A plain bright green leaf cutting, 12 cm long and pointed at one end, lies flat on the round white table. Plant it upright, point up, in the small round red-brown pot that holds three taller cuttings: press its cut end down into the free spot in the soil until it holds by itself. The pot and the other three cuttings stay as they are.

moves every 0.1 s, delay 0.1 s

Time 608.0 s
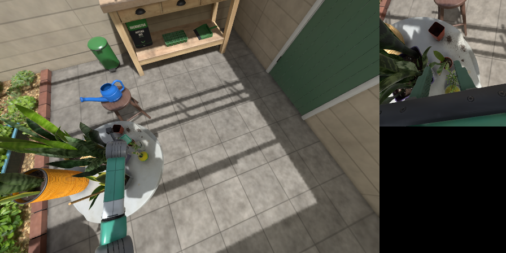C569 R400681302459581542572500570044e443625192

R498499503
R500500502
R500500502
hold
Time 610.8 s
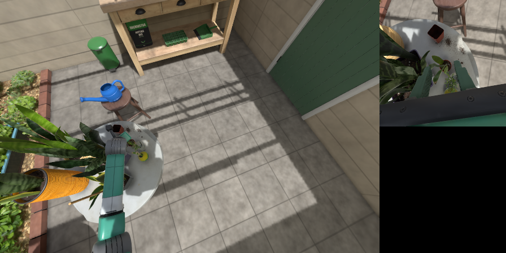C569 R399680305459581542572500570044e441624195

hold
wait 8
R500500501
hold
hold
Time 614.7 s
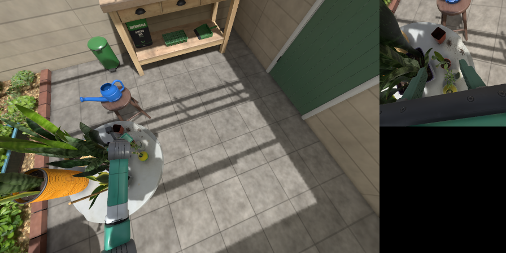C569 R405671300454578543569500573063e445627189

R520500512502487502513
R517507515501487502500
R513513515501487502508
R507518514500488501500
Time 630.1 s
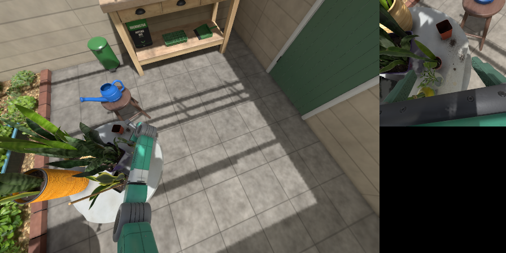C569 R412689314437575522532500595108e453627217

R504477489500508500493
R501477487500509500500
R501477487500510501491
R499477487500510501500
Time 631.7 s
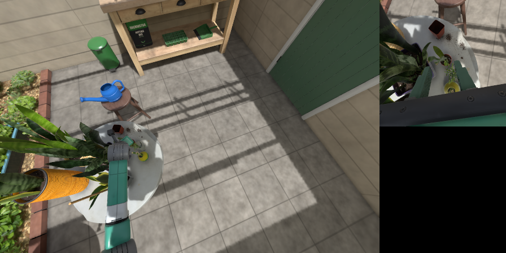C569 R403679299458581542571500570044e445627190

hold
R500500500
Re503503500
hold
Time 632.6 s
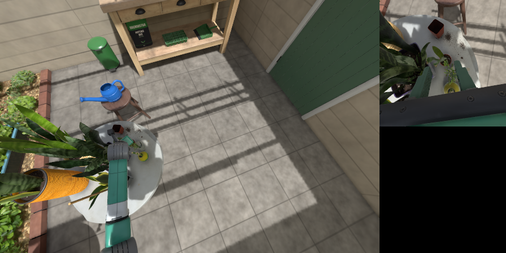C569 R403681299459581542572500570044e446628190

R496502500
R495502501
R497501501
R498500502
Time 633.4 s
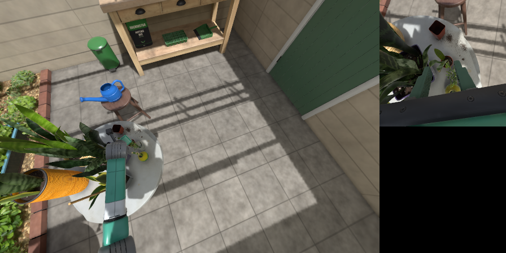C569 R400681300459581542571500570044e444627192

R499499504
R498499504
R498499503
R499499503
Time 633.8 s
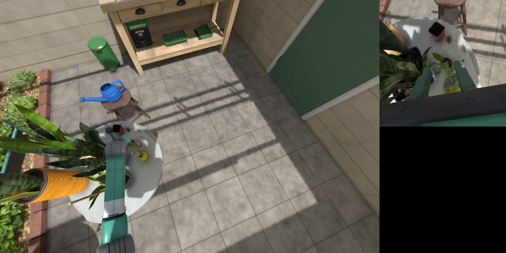C569 R400681302459581542572500570044e443626193

R500499503
hold
hold
hold
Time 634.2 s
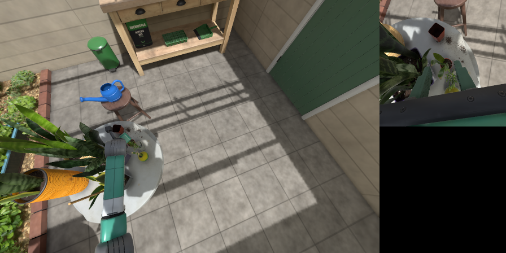C569 R400680303459581542571500570044e443625194

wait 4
R500500499
R501499499500500500497
R503498498
R503499498501499502497
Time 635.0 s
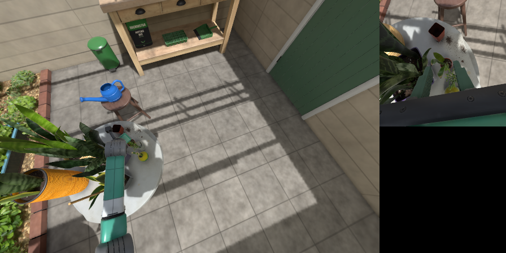C569 R400680303459581542572500570041e443625194

R502500497502497504500
R502501497502495506500
R502501498502494507500
R502501498503494506496
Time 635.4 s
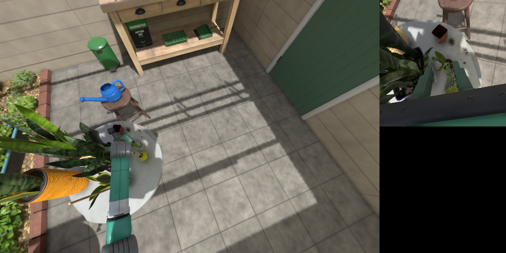C569 R401680301452577542568502573038e446628192

R500500498504493504500
R499500499504493502500e513507503
R499500501504492500500
R500501501505492500496
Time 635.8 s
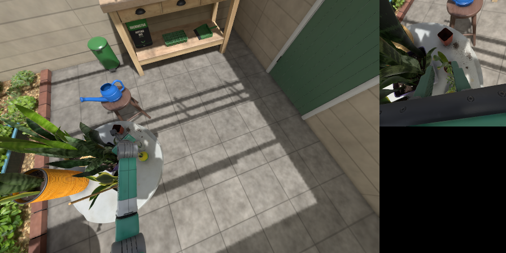C569 R401680301445573541561502579034e451631192

R499501501505492500500
R499500500505492499500
R499500501505492499500
R500500501504492499500
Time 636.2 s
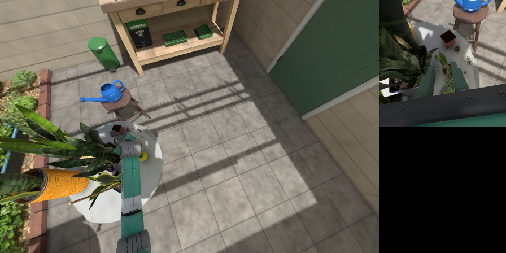C569 R401681301441570539550494586030e455633194

R499500501504494499500
R499500501503495499497
R499500500502496500500
R500500501502497500500
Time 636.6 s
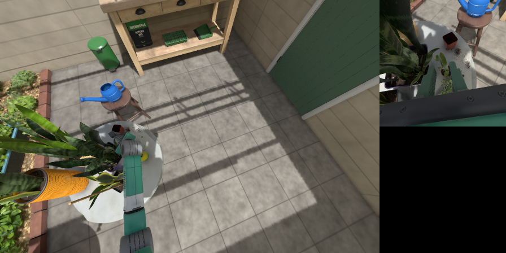C569 R400681302439569537543490590027e456634196

hold
hold
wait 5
R500499500
R500499500500500500497
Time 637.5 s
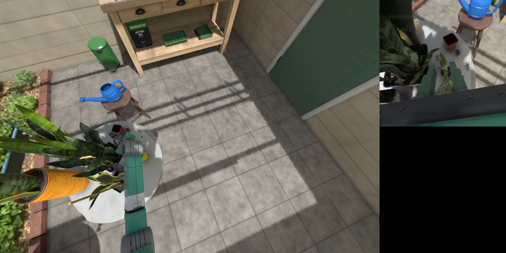C569 R400681302438569537541488591027e457634196

R500499500
R500498500500500500497
R500498500
R500498500500500500497
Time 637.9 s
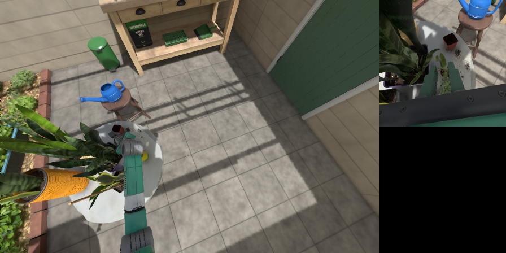C569 R400680302438569537540488591022e457634196

hold
R499498501500500500497
R499498501500500499500
R499498501
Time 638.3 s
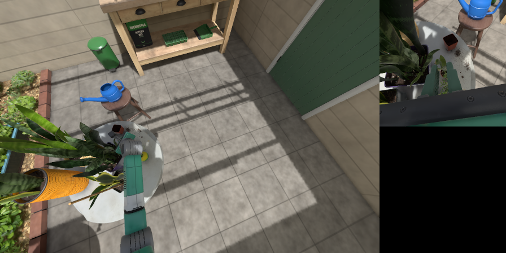C569 R400679302438569537540488591016e456634196

R498498501499500499500
R498498501499500499500
R497498501499500499500
R497498501
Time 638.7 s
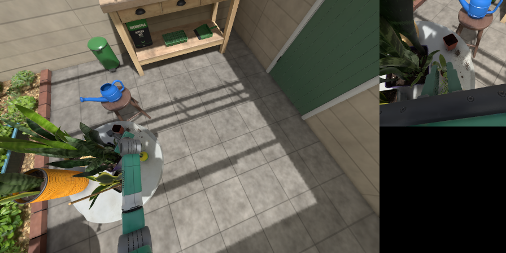C569 R399679302439570536540488591016e455633197

R497498502499500498500e498499503
R497498501
R498499501499500498500
R497499501
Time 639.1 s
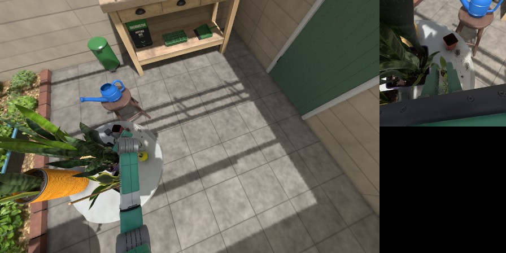C569 R398678303440572536540488591016e454632198

R497499502499500499500
R497499502499500498500
hold
R498500501500500499500
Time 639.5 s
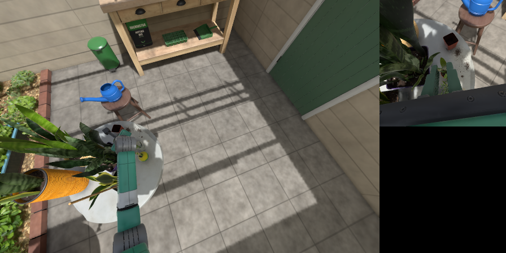C569 R397677303442574534540489591016e451631199

R499500501500500499500
R498500501
R499500500
hold
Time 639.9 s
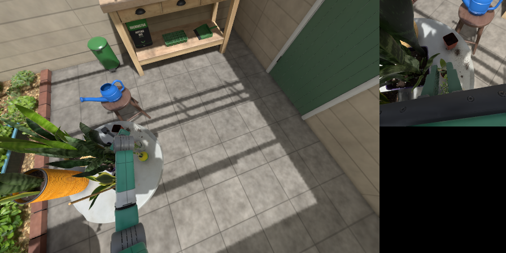C569 R396677304443574534540488591016e451630200

hold
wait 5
R500502500
R500503500
hold
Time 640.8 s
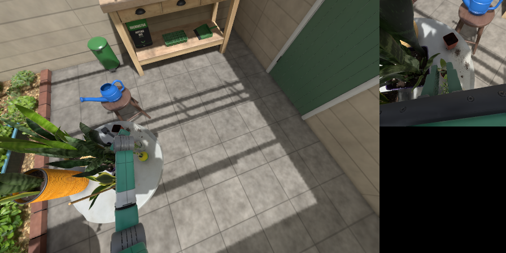C569 R396678304443574534540489591016e451630200

hold
hold
Re499503501
hold
R500500500
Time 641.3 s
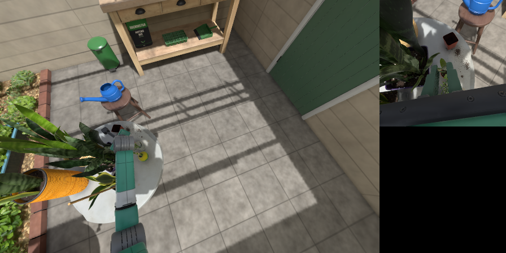C569 R396677304443574534540489591016e451630200

hold
R500501500
hold
hold
hold
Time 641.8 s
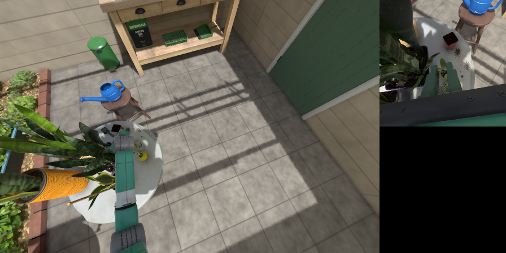C569 R396677304443574534540488591016e451630200

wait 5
R500501500
hold
hold
hold
hold
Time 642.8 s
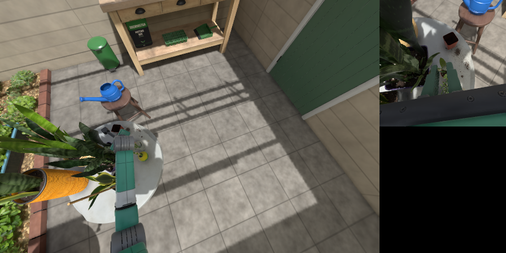C569 R396678304443574534540489591016e451630200

hold
hold
R501500500
hold
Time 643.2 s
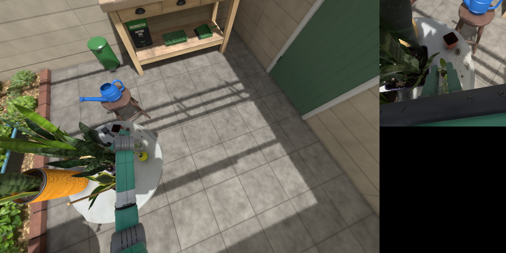C569 R396678304443574534540488591016e451630200

R501500501
hold
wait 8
R500501500
hold
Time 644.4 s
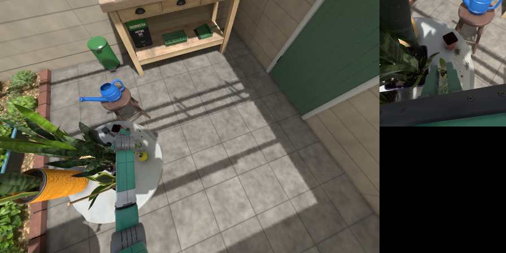C569 R397678304443574534540488591016e451630200

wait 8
R500501500
hold
hold
hold
hold
Re500503500
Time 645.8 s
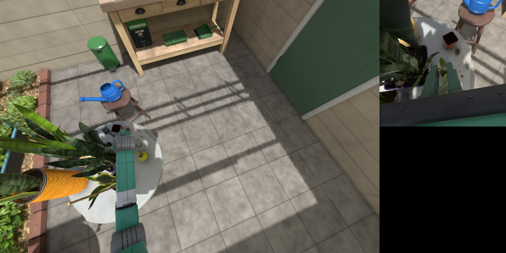C569 R397678304443574534540488591016e451630200

hold
hold
hold
R500501500
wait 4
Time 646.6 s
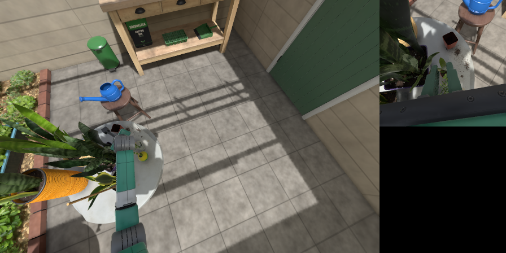C569 R397677304443574534540488591016e451630200

R500501500499500500505
hold
R500500500500500500504
hold
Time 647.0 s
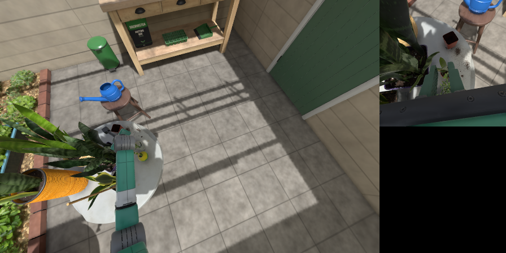C569 R397678304443575534540489591025e451630200

hold
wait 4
R501501500
hold
R501502499
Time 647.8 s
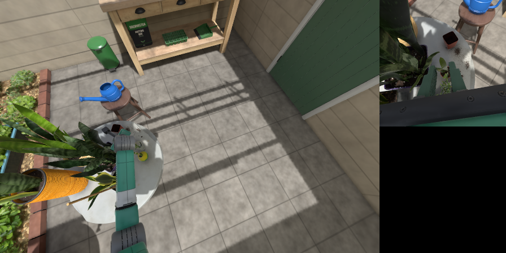C569 R397678304443574534540489591025e451630200

hold
hold
hold
hold
hold
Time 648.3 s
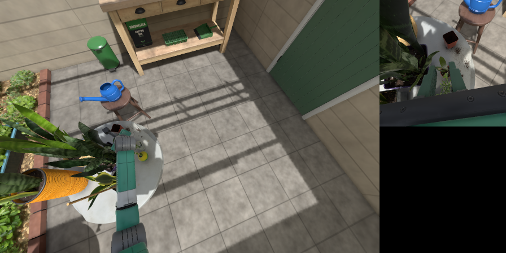C569 R397678304443574534540489591025e451630200

R500500500501500499497
hold
R500500500500500500497
hold
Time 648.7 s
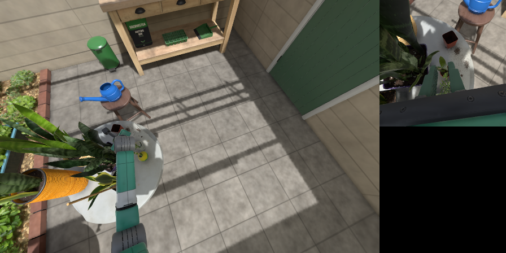C569 R397678304443575535540488591019e451630199

R500500500500500500497
R500500500
R500500500500500500497
hold
hold
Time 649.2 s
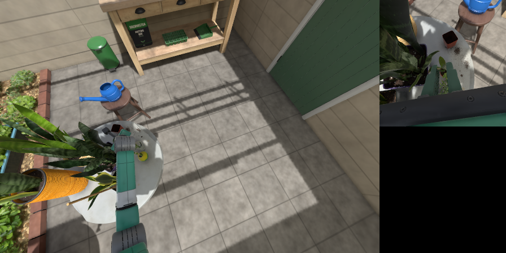C569 R397678304443575535540488591016e451630200

R500500500500500500496
R500500500500500500509
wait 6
R500500501
hold
hold
hold
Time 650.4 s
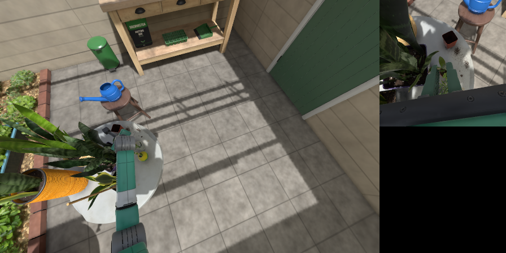C569 R397678304443575535540488591015e451630200

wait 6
R501500500
hold
hold
R500501501
hold
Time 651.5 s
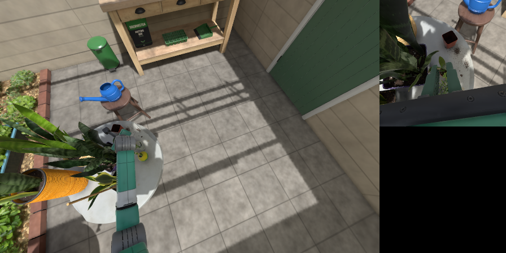C569 R397678304443575535540488591015e451630200

hold
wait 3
R500500499
hold
hold
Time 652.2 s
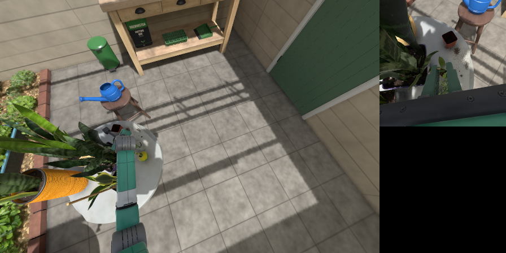C569 R397678304443574535540488591015e451630200

hold
R500499500
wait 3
R500499500
hold
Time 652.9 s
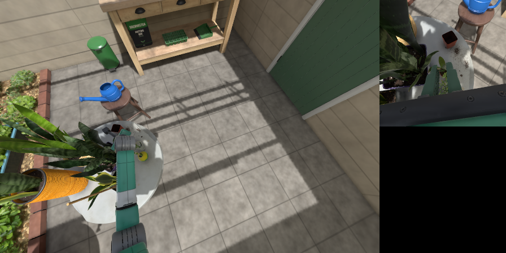C569 R397678304443575535540488591015e451630200

hold
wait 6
R500499500
R499498500
R499498499501502501500
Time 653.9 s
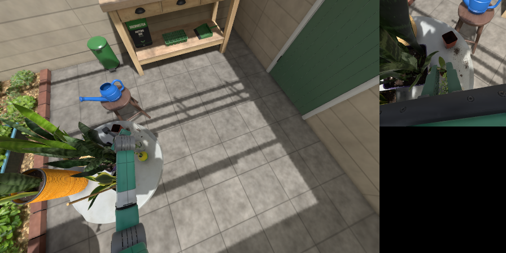C569 R397677304443575535540488591015e451630200

R499498497501503501500
R500499495502505501500
R501499495502506501500
R501501494502506501500e509507487
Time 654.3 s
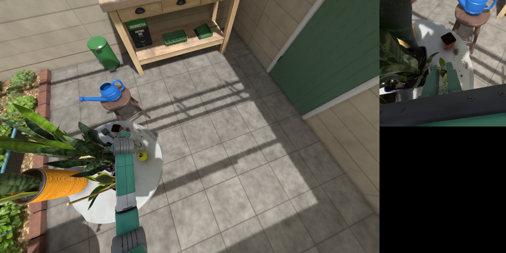C569 R397677303444573539545487589015e451631197

R501501494503506501500
R500501494503506501500
R500501494503506502500
R500501495502505502500
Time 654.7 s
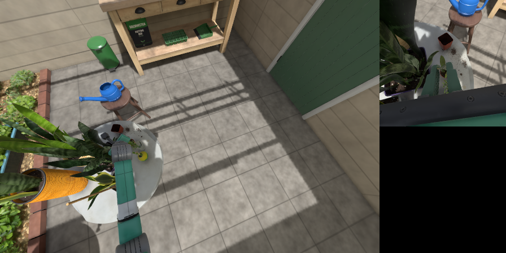C569 R397677300447571547553484584015e455633191

R501501496502504501500
hold
hold
hold
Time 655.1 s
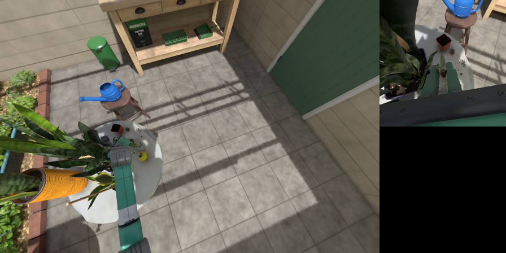C569 R398677299448569551557483581015e456634187

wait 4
R499500500500500499500
R498500500
R497500501499500498500
R497499501
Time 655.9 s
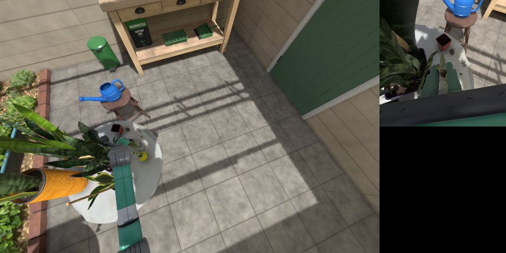C569 R397677299448569551556483581015e456634187

R498499501
hold
hold
hold
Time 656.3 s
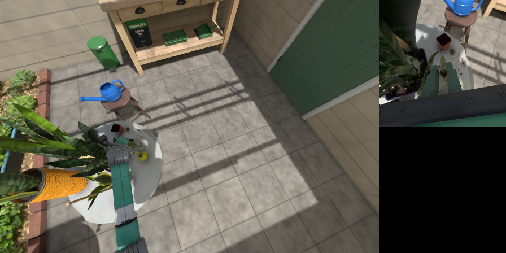C569 R396677299449570550556483581015e454633188

hold
hold
hold
R500501500
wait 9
R500501500
hold
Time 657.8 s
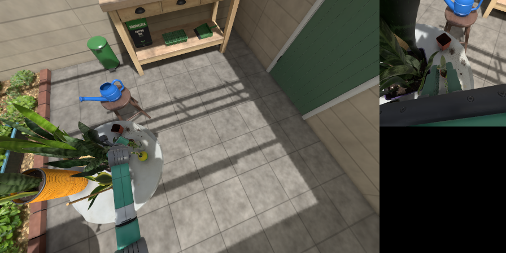C569 R396677299449570550556483581015e454633188

hold
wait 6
R500501500
hold
Re501503500
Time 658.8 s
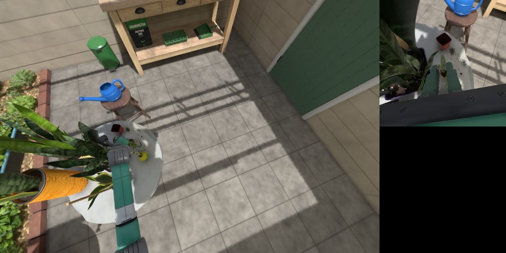C569 R396678299449570550556483581015e454633188

hold
hold
hold
hold
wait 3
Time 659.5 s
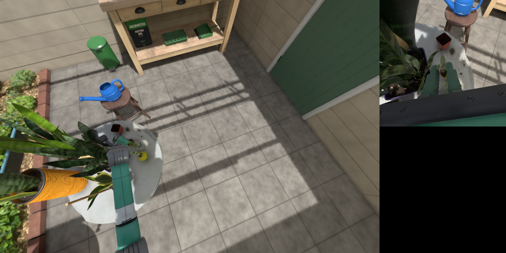C569 R396677299449570550556483581015e454633188

hold
hold
R500501500
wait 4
R500499500
hold
R499498501500501500500
